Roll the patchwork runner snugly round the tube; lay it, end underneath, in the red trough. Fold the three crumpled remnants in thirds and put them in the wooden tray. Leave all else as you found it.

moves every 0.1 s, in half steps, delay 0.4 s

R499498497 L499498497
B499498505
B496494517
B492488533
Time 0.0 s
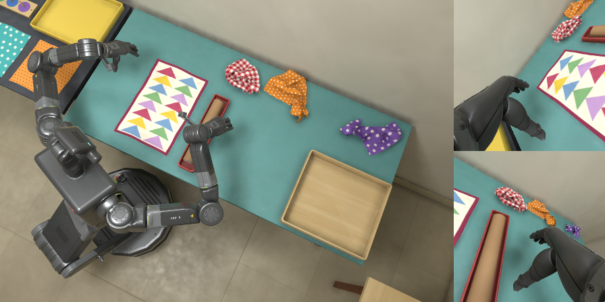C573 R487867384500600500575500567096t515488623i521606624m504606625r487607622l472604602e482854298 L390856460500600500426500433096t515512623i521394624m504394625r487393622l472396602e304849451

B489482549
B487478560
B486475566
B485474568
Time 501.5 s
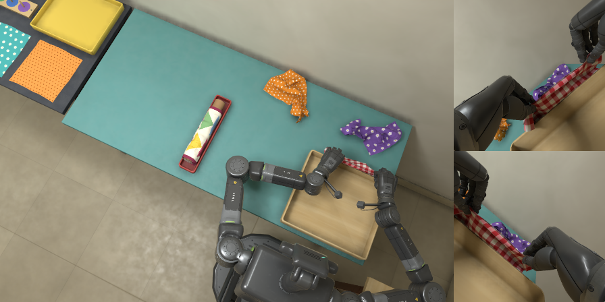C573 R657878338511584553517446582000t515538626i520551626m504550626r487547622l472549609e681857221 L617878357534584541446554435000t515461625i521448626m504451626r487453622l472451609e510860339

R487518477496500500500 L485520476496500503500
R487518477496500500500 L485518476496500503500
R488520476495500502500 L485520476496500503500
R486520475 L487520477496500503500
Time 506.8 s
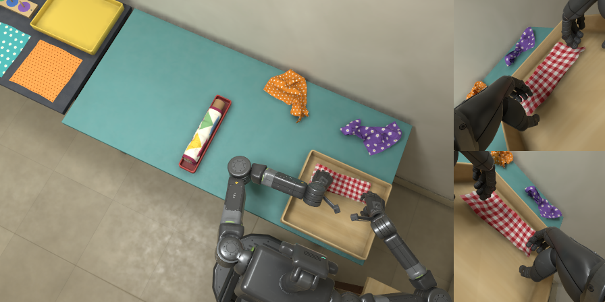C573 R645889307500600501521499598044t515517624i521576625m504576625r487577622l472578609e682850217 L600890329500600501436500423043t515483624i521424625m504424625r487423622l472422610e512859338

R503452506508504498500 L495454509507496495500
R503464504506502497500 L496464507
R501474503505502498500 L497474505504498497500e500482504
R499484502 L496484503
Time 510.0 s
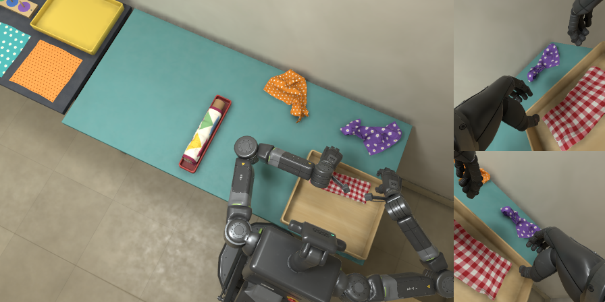C573 R657871331503599516524484596045t515517624i521577625m504577625r487577622l472579609e690846234 L607870350508599511440513421043t515483624i521424625m504424625r487423622l472422610e520849357

R544512567514488499500l500501500
R545512568514490499500e495510527
R544512567515490497500t500499500i500501500m500501500r500501500l500501500
R544510567515488497500
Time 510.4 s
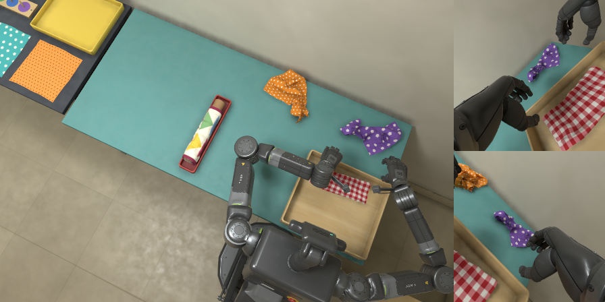C573 R666874344503597524515475596046t515516624i521577625m504578625r487578622l472580609e690849237 L607870350508599511440513421043t515483624i521424625m504424625r487423622l472422610e520849357

R544512567514488499500i500501500r500501500
R543512564514488499500
R539514559514490499500t500499500i500501500m500501500r500501500l500501500
R534518547513490498500
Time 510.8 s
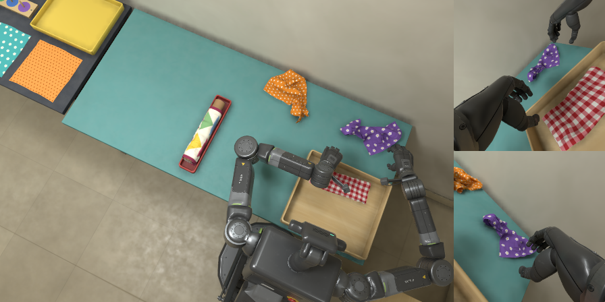C573 R675877358502594534508466594048t515516624i521578625m504578626r487579622l472581609e689851242 L607870350508599511440513421043t515483624i521424625m504424625r487423622l472422610e520849356

R526522537511492497500t500499500i500501500l500501500
R517524523508494498500
R510528515507494499500t500499500i500501500m500501500r500501500l501501500
R509528509506494501500
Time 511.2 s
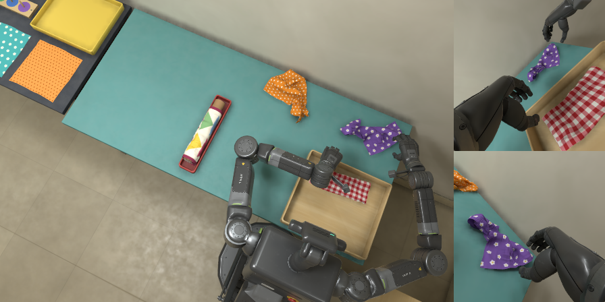C573 R683880371499591542500458591049t515515624i521579625m504579626r487580622l472581610e686854250 L607870350508599511440513421043t515483624i521424625m504424625r487423622l472422610e519849356

R507530508507494499500t501499500r500501500l500501500
R505528507507494499500
R506528506507494499500t500499500i500501500m500501500r500501500
R506526506506494501500t500499500
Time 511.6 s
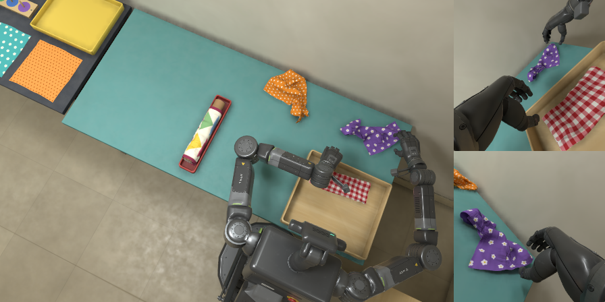C573 R687886376497588547495453588051t514514624i521580625m504580626r487580622l473583610e684858255 L607870350508599511440513421043t515483624i521424625m504424625r487423622l472422610e520849356

R504522505504496500500
R502518505504496500500
R501510503
R500506500
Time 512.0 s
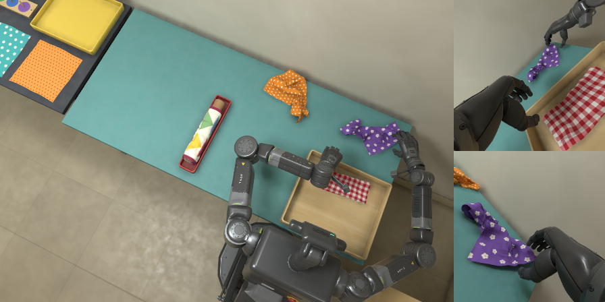C573 R689892378495586551492449586053t515513624i521581625m504581626r487581622l472583610e682864256 L607870350508599511440513421043t515483624i521424625m504424625r487423622l472422610e520849356

hold
hold
hold
R501496503503500499500t500499500i500501500m500501500r500501500l500501500
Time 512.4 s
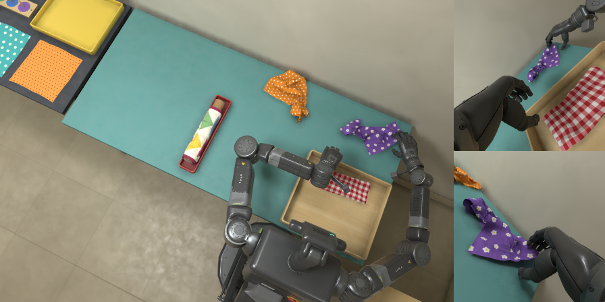C573 R690896379494585552490447584053t515513624i521581625m504581625r487581622l472583610e680868258 L607870350508599511440513421043t515483624i521424625m504424625r487423622l472422610e520849356

R503494506504500500500t500498500i500502500m500502500r500502500l500502500
R508494511506502501500t500498500
R510494515509504500500t500497500i500502500m500502500r500502500l500502500
R512496516509504500500
R508496515509504500500
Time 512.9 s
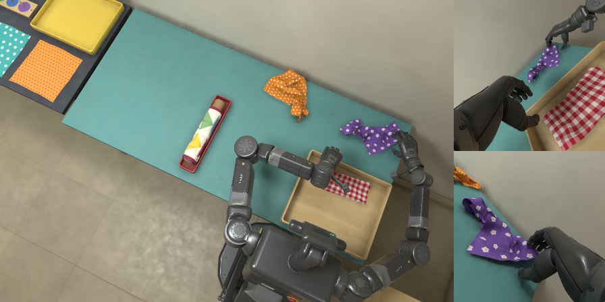C573 R690895379494584553490446584054t515512624i521581625m504582625r487582622l472584610e679868258 L607870350508599511440513421043t515483624i521424625m504424625r487423622l472422610e520849356

R502496517
R494496520
R489496521503500499500e492494523
R487496520e491494520
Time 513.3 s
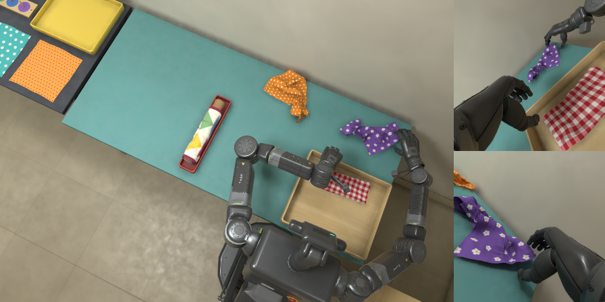C573 R693895382494581558492442581059t515510624i521584625m504584625r487584622l472586609e677870261 L607870350508599511440513421043t515483624i521424625m504424625r487423622l472422610e520849356

R486496517e490496522
R485496515e490498519
R484496509498502499500e495498509
R479498500498504499500e505496496
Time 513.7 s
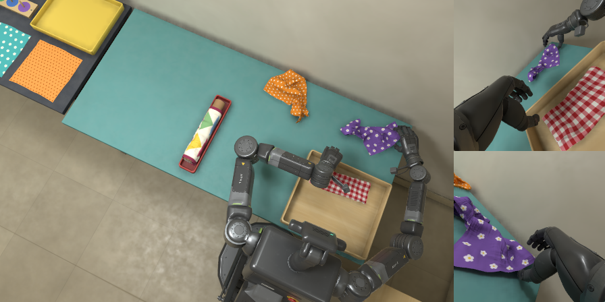C573 R692895387495580560493440580060t515509624i521584625m504584625r487584622l472586609e675871264 L607870350508599511440513421043t515483624i521424625m504424625r487423622l472422610e520849357

R479496493500506500500
R477496488500506500500
R475496487497506501500
R474498486497506501500t500501500i500499500r501498500l500498500
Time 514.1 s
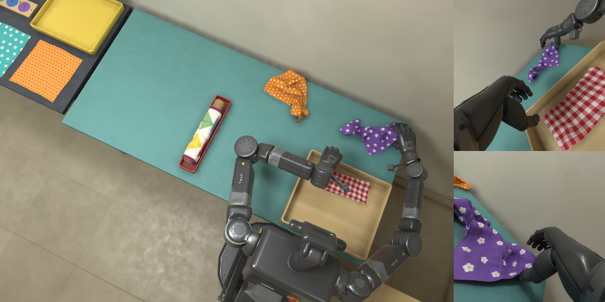C573 R689895389495580560493440580060t515509624i521584625m504584625r487584622l472586609e674870267 L607871350508599511440513421043t515483624i521424625m504424625r487423622l472422610e520849357

R475498487498506499500m500499500r501499500l500499500
R475500487498506499500r500498500l500499500
R474500486496508500500t500505500i500497500m500498500r500495500l500495500e510482490
R472500485495510502500t500502500i500498500r500499500l500499500e508492489
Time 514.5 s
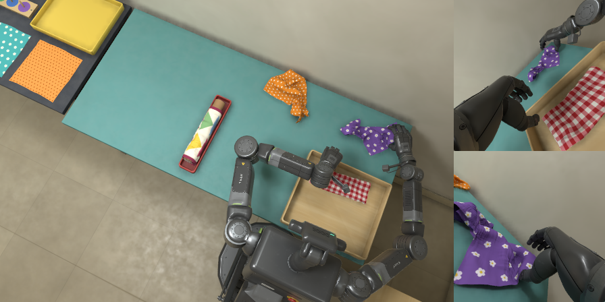C573 R685895387498581559497441581060t515509624i521584625m504584625r487584622l472586610e677868263 L607870349508599511440513421043t515483624i521424625m504424625r487423622l472422610e520849357

R471498487496512503500t500503500i500498500r500496500l500496500e500514491
R474498489497514501500t500507499i500496500m500497499r500496500l500496500
R477498488496514500500t500502500i500499500m500499500r500498500l500498500
R478498486496514500500m500498500r500502500l500502500
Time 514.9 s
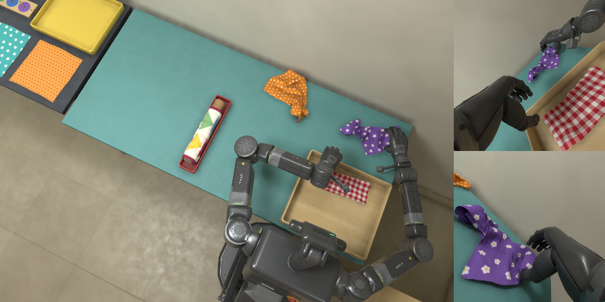C573 R681896385501582557500443582055t515512625i521581625m504582625r488580622l472582610e680864260 L607870350508599511440513421043t515483624i521424625m504424625r487423622l472422610e520849356

R475498487496514500500i500501500
R475500487496514500500i500499500m500498500r500501500l500501499
R475500487496516500500
R477500488495516502500t500501500i500498500m500498500r500499500l500499500
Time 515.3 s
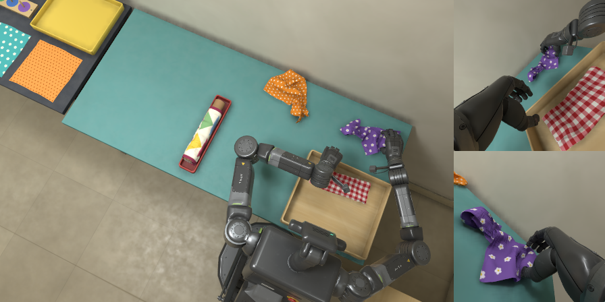C573 R677896382505584555508445583049t515516624i521579625m504581625r488578622l472579610e680869258 L607870350508599511440513421043t515483624i521424625m504424625r487423622l472422610e520849357

R479498489495516502500t500505500m500499500r500494500l500495500
R482498491496512500500t500501500i499500500r500498500l500498500
R486498492498510499500i500499500l500501500
R489498494498506499500r500502500l500502500
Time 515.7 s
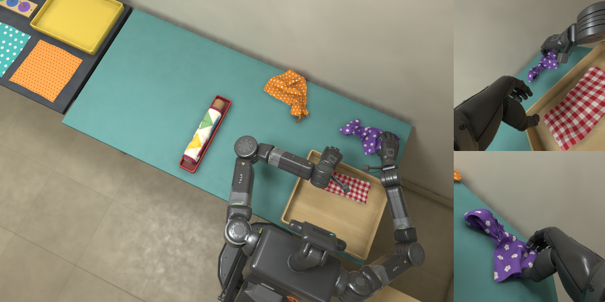C573 R673896380511585551517448583049t515515624i521579625m504579625r488579622l472581609e677874257 L607870350508599511440513421043t515483624i521424625m504424625r487423622l472422610e520849357

R493498496500504500500
hold
R496498498500500500500
hold
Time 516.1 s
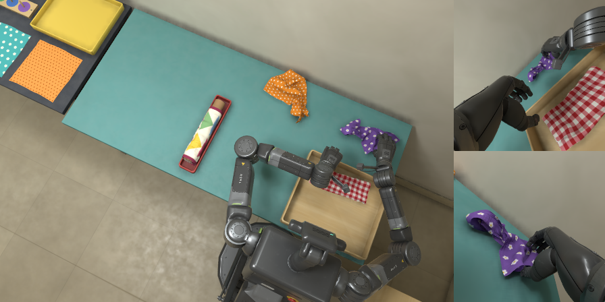C573 R670897378514586548524450583046t515517624i521577625m504578625r488577622l472579609e675877258 L607870350508599511440513421043t515483624i521424625m504424625r487423622l472422610e520849357

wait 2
R497496496
R494496494
R492496489
R491496486
R491496486
